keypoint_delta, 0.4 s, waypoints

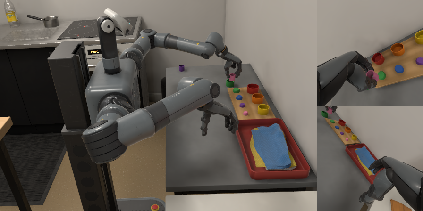R 163 650 907, -1 100 0, 95 1 32, 79, tips 16 -1 124, 28 95 125, 6 95 124, -17 95 121. L 339 718 1474, -1 100 1, -97 -1 -23, 23, tips 17 -25 123, 25 -64 125, 6 -63 124, -14 -43 56. Base. Camera 829, -3 51 86, 100 7 0

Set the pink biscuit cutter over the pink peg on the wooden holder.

R500500500495500498504500501t500501500i500500500m500500500r500500500 L515507344513501505486501493t502489498i499507498m500503499r500501500 B500500500
